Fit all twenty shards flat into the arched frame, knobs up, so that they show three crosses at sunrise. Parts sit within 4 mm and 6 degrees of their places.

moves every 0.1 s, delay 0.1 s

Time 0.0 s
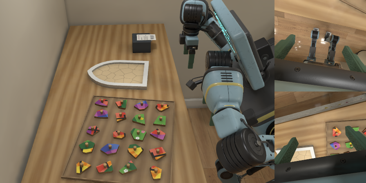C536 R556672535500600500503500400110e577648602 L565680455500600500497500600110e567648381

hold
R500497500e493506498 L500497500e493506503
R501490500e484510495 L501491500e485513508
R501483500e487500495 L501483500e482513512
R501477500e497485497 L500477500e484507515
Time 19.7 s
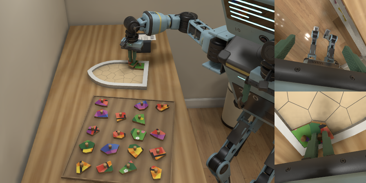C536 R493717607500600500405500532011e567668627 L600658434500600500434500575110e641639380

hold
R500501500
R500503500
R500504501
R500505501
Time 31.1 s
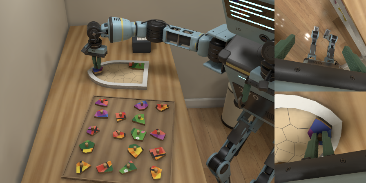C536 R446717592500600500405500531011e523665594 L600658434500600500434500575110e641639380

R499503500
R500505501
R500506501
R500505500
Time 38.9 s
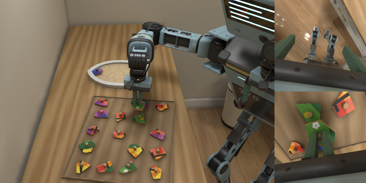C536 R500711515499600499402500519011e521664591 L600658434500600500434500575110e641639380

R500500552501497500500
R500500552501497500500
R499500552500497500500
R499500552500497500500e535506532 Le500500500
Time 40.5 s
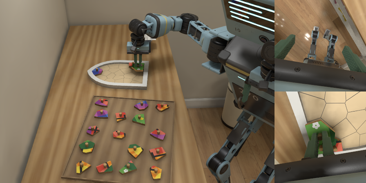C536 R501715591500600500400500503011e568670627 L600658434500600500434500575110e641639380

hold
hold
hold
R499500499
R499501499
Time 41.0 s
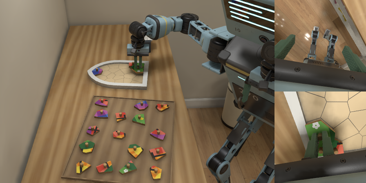C536 R501717592500600500400500503011e568670627 L600658434500600500434500575110e641639380

R500503500
R500505500e500504500
R500506500
R500505500
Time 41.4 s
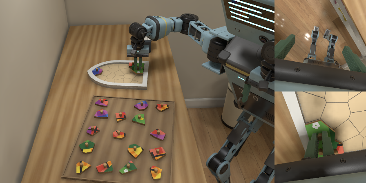C536 R501719591500600500400500503011e568671627 L600658434500600500434500575110e641639380

R501505501
R502504501
R501502501
R500502501
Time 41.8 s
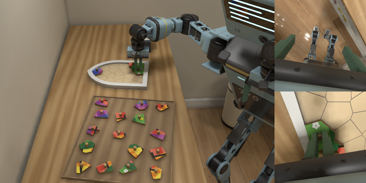C536 R501720592500600500400500503011e569671627 L600658434500600500434500575110e641639380

hold
hold
hold
R500500500500500500516
hold
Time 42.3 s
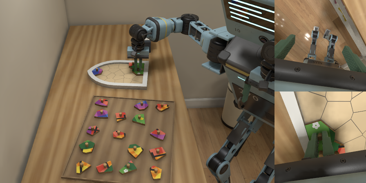C536 R501721592500600500400500503012e569671627 L600658434500600500434500575110e641639380

hold
hold
R500495500
R500487500500499500500
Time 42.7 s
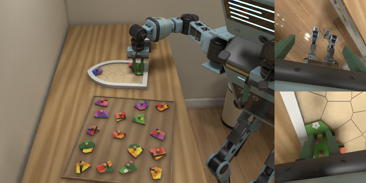C536 R501721592500600500400500503027e569671627 L600658434500600500434500575110e641639380

R498485495500498500500
R495488488500497500500
R489492478500497500500e478500493
R484496466500497500500e469499488
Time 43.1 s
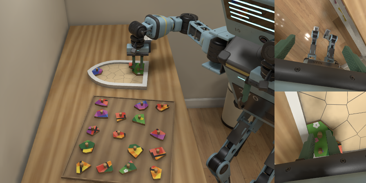C536 R500715588500600500400500499027e564670625 L600658434500600500434500575110e641639380

R480499457500496500500e462495484
R478500452500496500500e458494479
R477500451500497500500
R476500451500497500500
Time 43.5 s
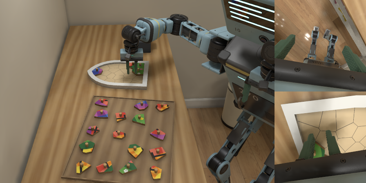C536 R491714570500600500400500494027e546667617 L600658434500600500434500575110e641639380

R476500450500496500500
R476500450500496501500
R477500450500497501500
R477500450500497501500
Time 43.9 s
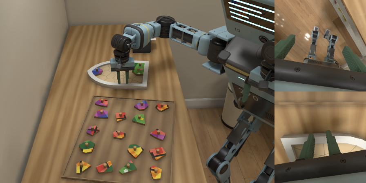C536 R481714551500600500401500489027e533665606 L600658434500600500434500575110e641639380

R476500450500496500500e469494458
R476499450500496500500e472494456
R477499451500496501500e476495455
R478500453500497501500e480496455
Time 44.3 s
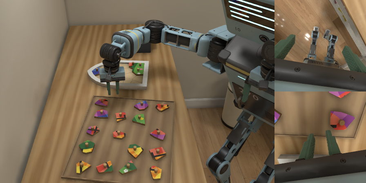C536 R469714526501600500401501483027e516663582 L600658434500600500434500575110e641639380

R480501458499497501500
R483505466499496500500
R488508476500497500500
R493508485500498501500
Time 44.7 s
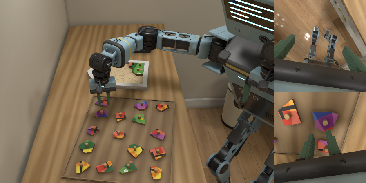C536 R461716509501600500402501478027e511663566 L600658434500600500434500575110e641639380

R496505493
R498502498
hold
R500500500
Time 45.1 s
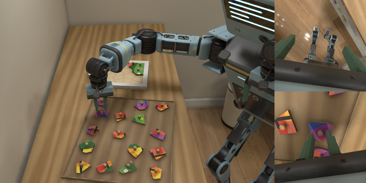C536 R459718506500600500403500477027e510663564 L600658434500600500434500575110e641639380

hold
R500502500
R500506500
R500509501
R500510501
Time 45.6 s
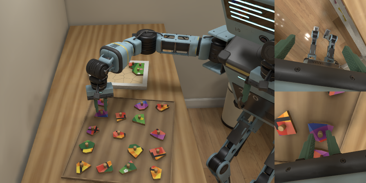C536 R459720506500600500403500477027e510664564 L600658434500600500434500575110e641639380

R500509500
R500506500
hold
hold
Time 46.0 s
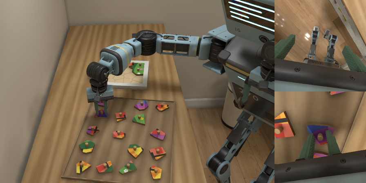C536 R459722507500600500403500477027e510665564 L600658434500600500434500575110e641639380

R500500500500500500480
hold
hold
hold
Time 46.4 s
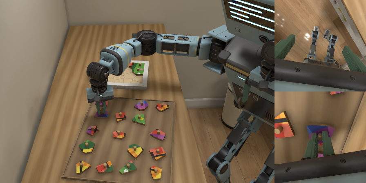C536 R459723507500600500403500477011e510665564 L600658434500600500434500575110e641639380

hold
R500500500500500500496
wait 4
R500490500
R500480500500501500500
R500475503500506500500
R500478507500511499500
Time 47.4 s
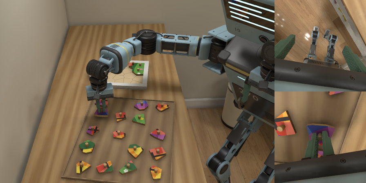C536 R459717507500600500402500479011e510663564 L600658434500600500434500575110e641639380

R499484513500515500500
R499491520500518500500
R499496525500519500500
R498499528500519500500
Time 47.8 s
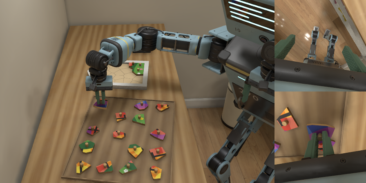C536 R459711514500600500400500503011e512662570 L600658434500600500434500575110e641639380

R498500529500519500500
R498501529500519499500
R498501528500519499500
R499500528500519500500e507497519
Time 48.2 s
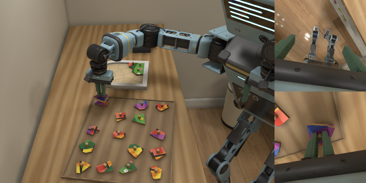C536 R459711526500600500405500531011e515662579 L600658434500600500434500575110e641639380

R499500529501518500500
R498500529500518500500
R498500529500519500500
R498500529500519500500
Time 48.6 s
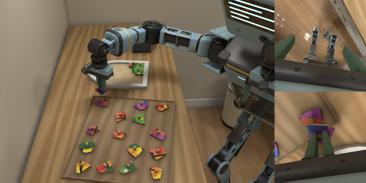C536 R458711539500600500418500557011e519662587 L600658434500600500434500575110e641639380

R499500529500519500500
R499500529500519500500
R498500529501519500500
R498500529501519500500
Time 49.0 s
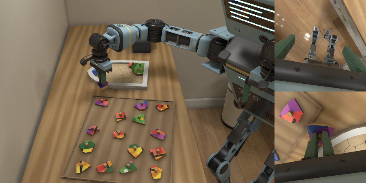C536 R458711550500600500435500576011e521663592 L600658434500600500434500575110e641639380

R499500528500518500500
R499500528500519500500
R498500529500519500500
R498500529500519500500
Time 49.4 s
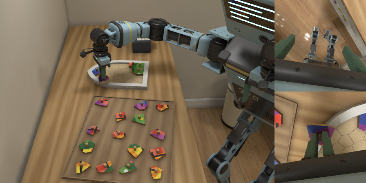C536 R457711564500600500462500593011e526664598 L600658434500600500434500575110e641639380

R498500529500519500500
R498500528500518500500
R499500529500519500500
R499500529500519500500
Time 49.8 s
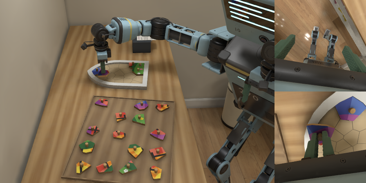C536 R456711576500600500490500599011e529664601 L600658434500600500434500575110e641639380

R498500529500519500500
R498500528500519500500
R499500528501519500500
R499500529501518500500
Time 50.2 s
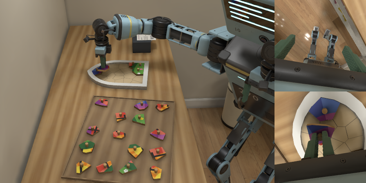C536 R456711589500600500519500598011e531664604 L600658434500600500434500575110e641639380

R499500527500518500500
R499501524500519500500
R499504518500518500500
R499508513500515500500
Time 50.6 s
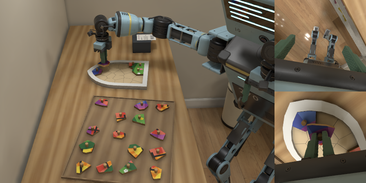C536 R455711600500600500546500589011e531665604 L600658434500600500434500575110e641639380

R499512507500510500500
R499514503500506500500
R500510501500503501500
hold
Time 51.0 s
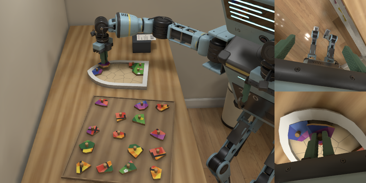C536 R455716603500600500558500582011e531665604 L600658434500600500434500575110e641639380

R500500500500500500500
hold
hold
hold
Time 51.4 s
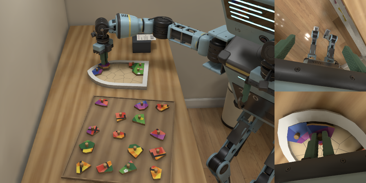C536 R455717603500600500558500581011e532665605 L600658434500600500434500575110e641639380

R500501500
R499503500
R499505500
R500505500
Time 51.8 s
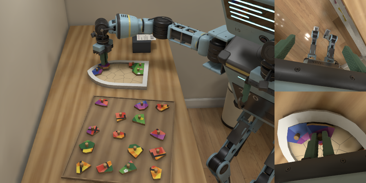C536 R455718603500600500558500581011e532665605 L600658434500600500434500575110e641639380

R500505500
R500505500
R499505501
R499503501
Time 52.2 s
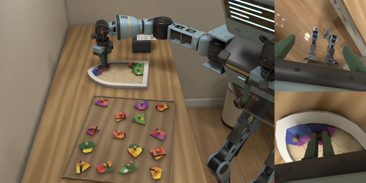C536 R455720603500600500558500581011e531666605 L600658434500600500434500575110e641639380

R499502500
hold
R500501500
hold
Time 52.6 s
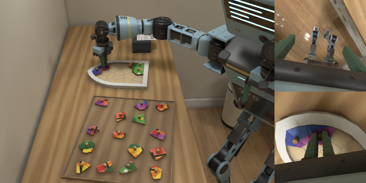C536 R455721603500600500558500581011e531666604 L600658434500600500434500575110e641639380

hold
R500500500500500500516
hold
hold
hold
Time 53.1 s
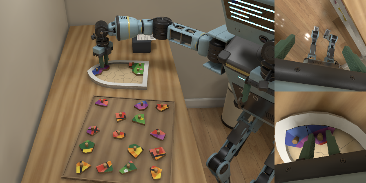C536 R455721603500600500558500581027e531666604 L600658434500600500434500575110e641639380

R500499500
R500491500500497500500
R501484499500494500500
R504485493500489500500
R507490485500485500500
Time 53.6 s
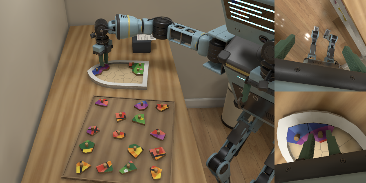C536 R455717603500600500555500584027e531665604 L600658434500600500434500575110e641639380

R512494473500483500500
R517498463500482500500
R520500455500481500500
R522500452500482499500
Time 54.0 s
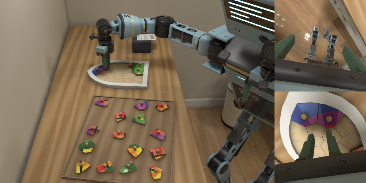C536 R460714592499600500532500595027e535665608 L600658434500600500434500575110e641639380

R523500451500482499500e501504501 Le500500499
R522500451500482500500
R522500450499481500500
R523501450499481499500
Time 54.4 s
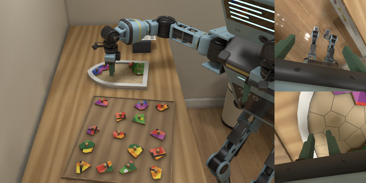C536 R470714568499600501501499600027e535666608 L600658434500600500434500575110e641639380

R522500450500482499500
R522500451500482500500
R523500451499482500500
R523500451499482499500
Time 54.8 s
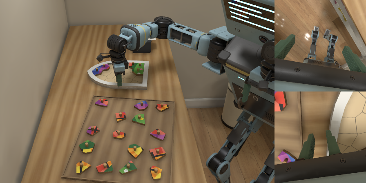C536 R480714547499600501474499596027e530665603 L600658434500600500434500575110e641639380

R522500451500482499500
R522500451500482500500e481495476
R522500451500482500500e481493474
R522500452500482500500e481493471
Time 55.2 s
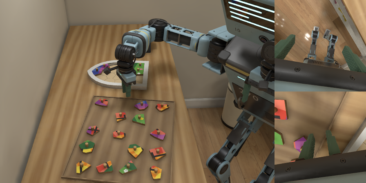C536 R489714525500600500448500586027e522663592 L600658434500600500434500575110e641639380

R522500453500482500500
R521500455499482500500
R517503462499483499500
R513506471500484499500
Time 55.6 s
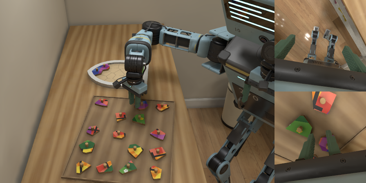C536 R498714507500600500429500571027e516662581 L600658434500600500434500575110e641639380

R509507481500488500500
R505507489499492500500
R502504495499496500500
hold
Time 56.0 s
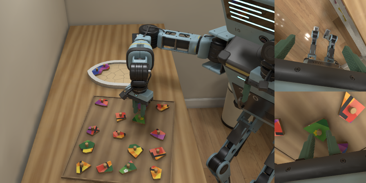C536 R502717498500600500417500556027e513662573 L600658434500600500434500575110e641639380

hold
hold
R500504501
R500509502
R500511501
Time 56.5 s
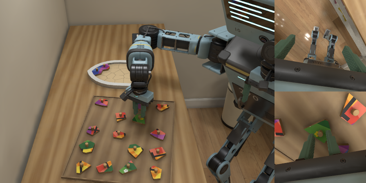C536 R502719498500600500417500555027e513663574 L600658434500600500434500575110e641639380

R500510500
R500507500
R500504500
hold
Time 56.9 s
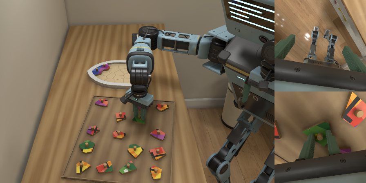C536 R502722498500600500417500555027e513664574 L600658434500600500434500575110e641639380

hold
R500500500500500500480
hold
hold
hold
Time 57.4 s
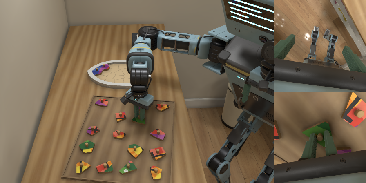C536 R502723498500600500417500555012e513664574 L600658434500600500434500575110e641639380

hold
R500500500500500500496
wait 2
R500490500
R500480501
R500476505e502490505
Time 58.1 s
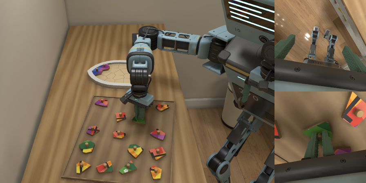C536 R502720498500600500417500555011e513663574 L600658434500600500434500575110e641639380

R500479512501501500500e503489510
R499485523500502500500e509495520
R500491534500502500500
R499495543500502500500
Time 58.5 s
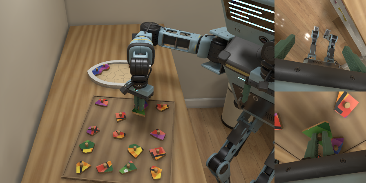C536 R502712503500600500418500557011e515661579 L600659434500600500434500575110e641639380

R499499547500502500500
R499500549501502500500
R500501549501502500500
R500501549500502499500
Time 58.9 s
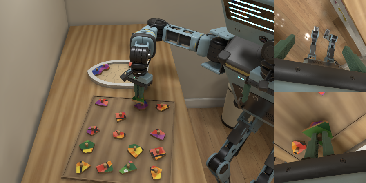C536 R502711526499600500420500559011e528664600 L600658434500600500434500575110e641639380

R499500550500502499500
R499500549500502500500
R499500549501502500500
R500500550501502500500e533508525
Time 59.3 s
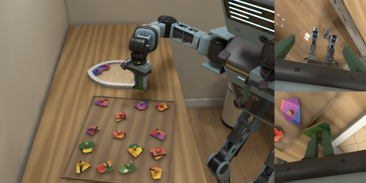C536 R502711547500600499421500562011e542667614 L600658434500600500434500575110e641639380

R499500549500502500500e533509522
R499500546500502500500e531509518 Le500499500
R499500542501502500500
R500504532501502500500
